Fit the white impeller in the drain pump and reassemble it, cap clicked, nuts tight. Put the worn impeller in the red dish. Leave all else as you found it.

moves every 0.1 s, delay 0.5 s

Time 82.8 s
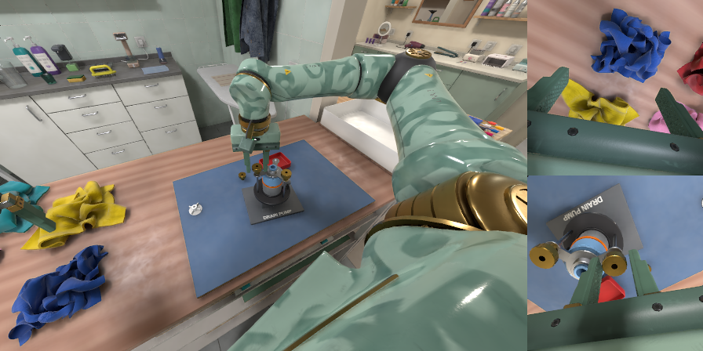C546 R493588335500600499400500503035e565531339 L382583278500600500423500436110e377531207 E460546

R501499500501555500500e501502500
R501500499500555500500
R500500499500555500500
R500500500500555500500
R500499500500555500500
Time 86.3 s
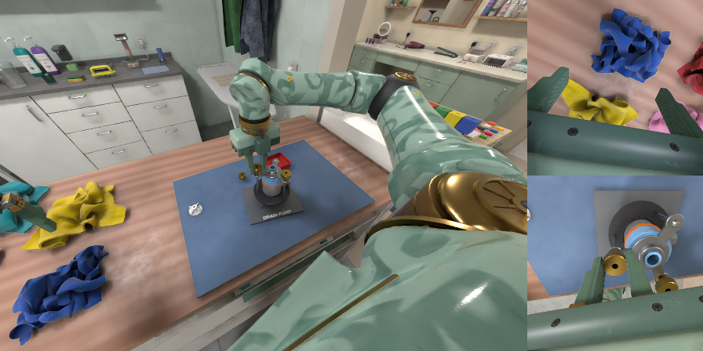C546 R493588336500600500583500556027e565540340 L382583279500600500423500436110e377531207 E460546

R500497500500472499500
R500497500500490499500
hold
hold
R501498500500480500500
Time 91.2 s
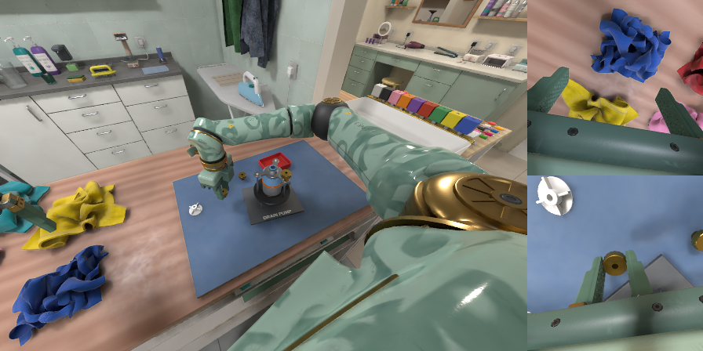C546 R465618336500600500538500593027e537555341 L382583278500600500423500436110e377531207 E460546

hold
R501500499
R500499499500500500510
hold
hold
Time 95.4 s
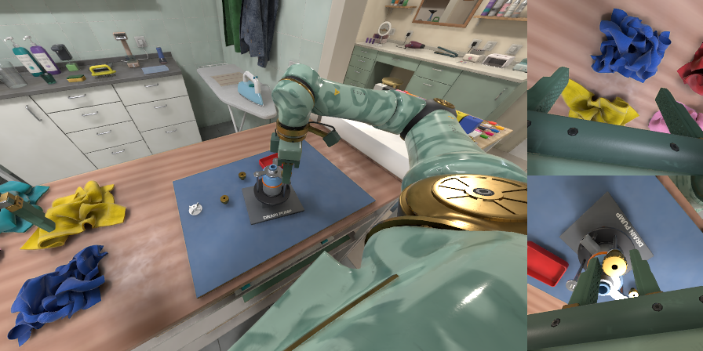C546 R513589330500600500483500401037e584550332 L382582278500600500423500436110e377531207 E460546

R500500500500450500500
R500500500500445500500
R501500500500444500500
R501500500500444500500
R500500500500445500500
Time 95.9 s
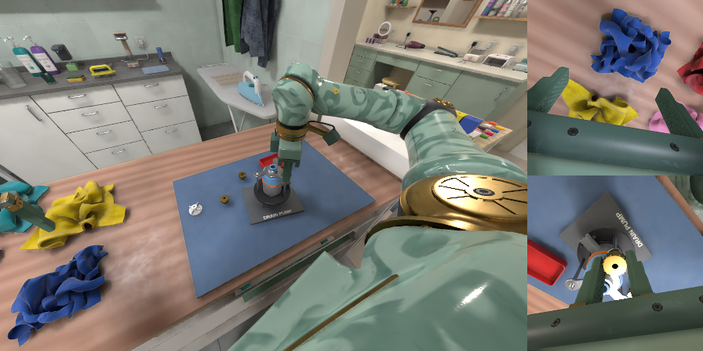C546 R513589330500600500490500400027e584550332 L382582278500600500423500436110e377531207 E460546

R500500499500445500500
R500500499500445500500
R500500500500445500500
R501500500500444500500
R501500500500444500500
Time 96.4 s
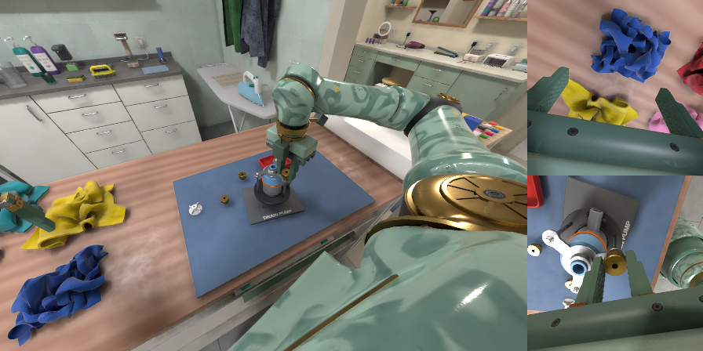C546 R513589331500600500578500438027e585547332 L382583278500600500423500436110e377531207 E460546

R500500500500445499500
R500500500500445499500
R500500500500445499500
R500500500500445499500
R501500500500444499500
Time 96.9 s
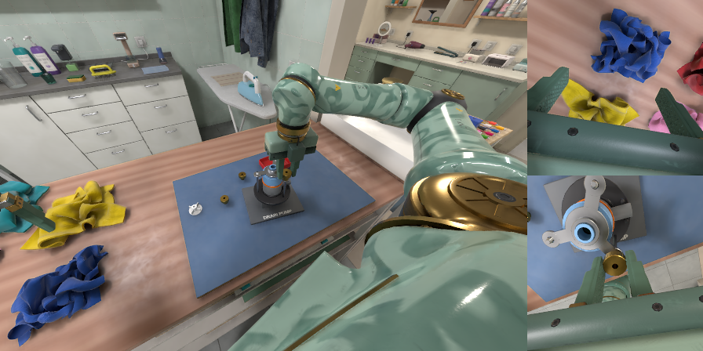C546 R513589331499600500594501535027e585545332 L382583278500600500423500436110e377531207 E460546

R500500500500444500500e500494500
R500500499500445500500
R500500499500445500500
R500500499500444500500
R500500499500444500500
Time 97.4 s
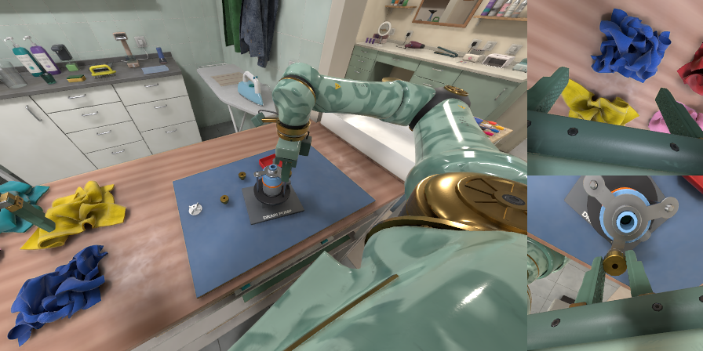C546 R513589331500600500517500598027e585544332 L382582278500600500423500436110e377531207 E460546

R500500499500445500500
R500500500500445500500
R500500500500445500500
R501500500500445500500
R501500499500457500500
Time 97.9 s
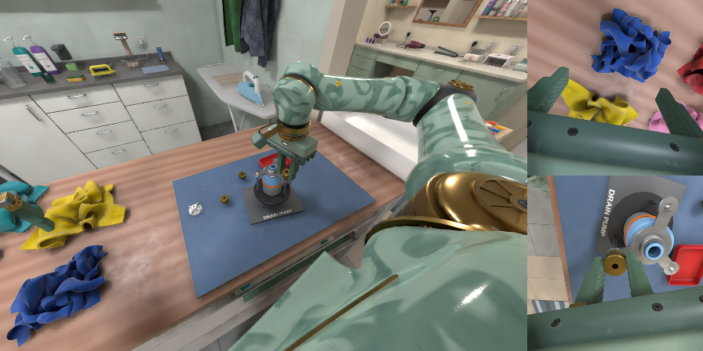C546 R513588330500600500424500564027e585541331 L382582278500600500423500436110e377530207 E460546

R500500499500479500500
R500500499500494500500
hold
hold
R501500499500501500510
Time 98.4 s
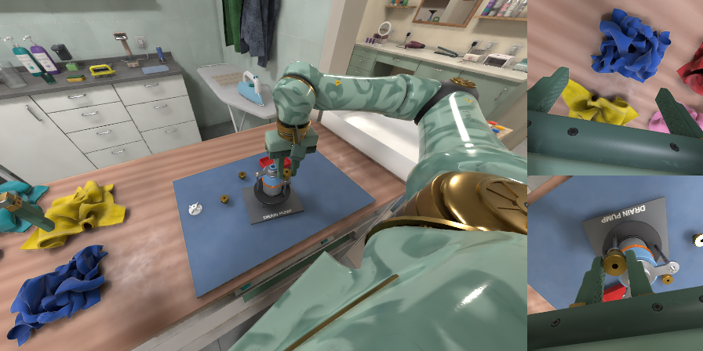C546 R513588331500600500405500467027e586540331 L382582278500600500423500436110e377530207 E460546

R501501499500504500508
R500500500500523500500
R500499500500544500500e499498500
R500500500500553500500
R500500500501555500500
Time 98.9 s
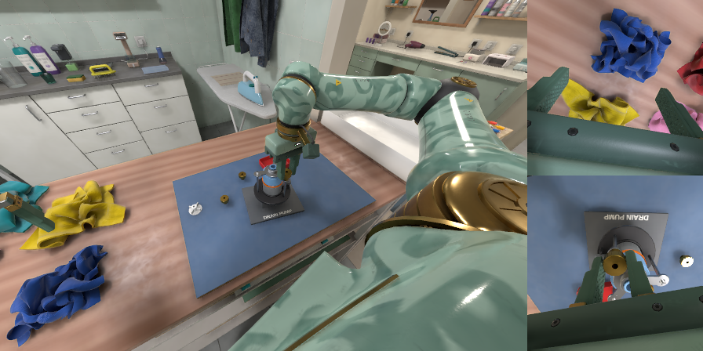C546 R513588330500600500414500450027e585540331 L382582278500600500423500436110e377530207 E460546

R500500500500556500500
R500499499500556500500
R501499499500555500500
R500499500501555500500
R500500500501555500500
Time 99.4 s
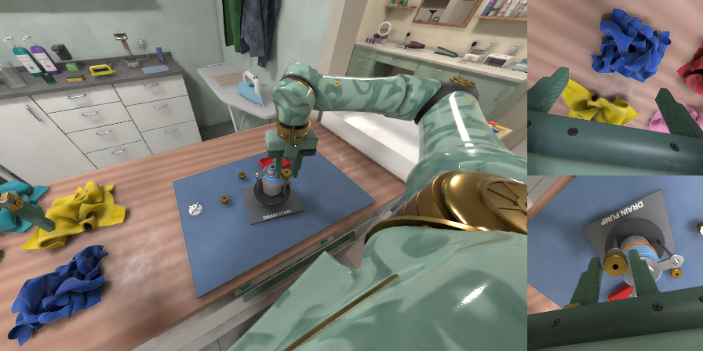C546 R513589331500600500400500501035e585540331 L382583278500600500423500436110e377531207 E460546

R500500499500555500500
R500499499500555501500
R501499500500555500500
R501500500500555500500
R500500500501555500500
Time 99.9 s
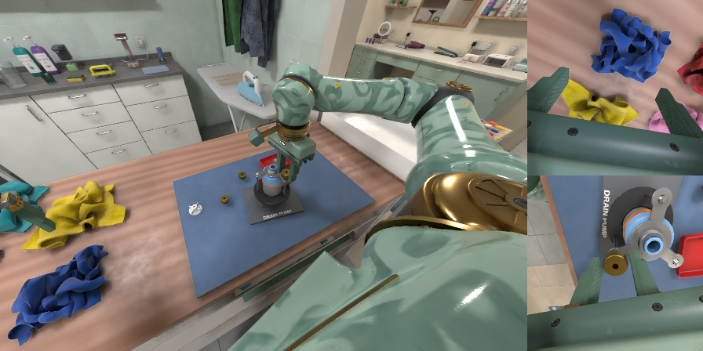C546 R513589331500600500451500587035e585542332 L382583278500600500423500436110e377531207 E460546

R500499499501556500500e501500500
R500499499500556500500
R500499500500555500500
R501500500500555500500
R501500500500555500500
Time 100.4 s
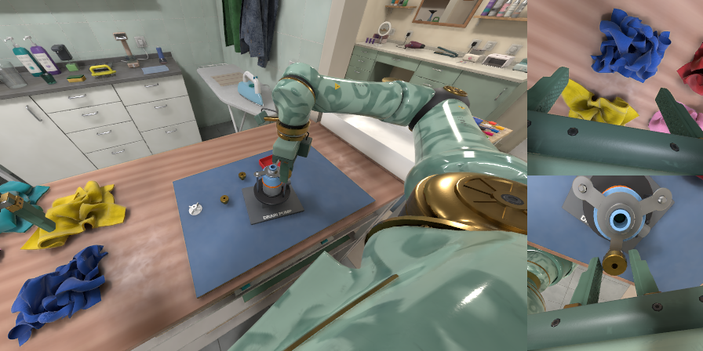C546 R513589331500600499550501587035e585544332 L382583278500600500423500436110e377531207 E460546

R500500499500555500500
R500499499500555500500
R500499500500555500500
R500500500500556500500
R500500499500552500465
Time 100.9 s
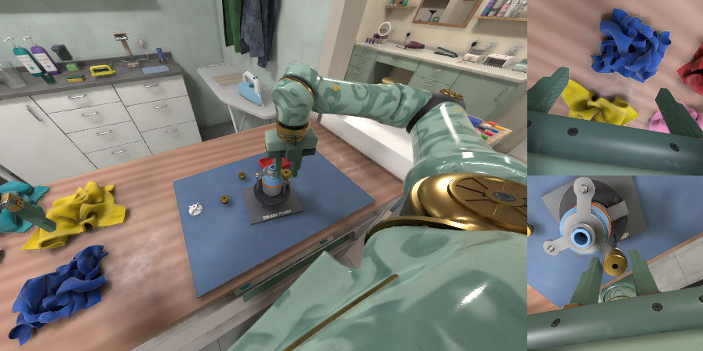C546 R513589331500600500600500501035e585546332 L382583278500600500423500436110e377531207 E460546

R500500499500532500500
R500500499500508500500
R500501499500478500500
R500501499500456500500
R501500499500446500500
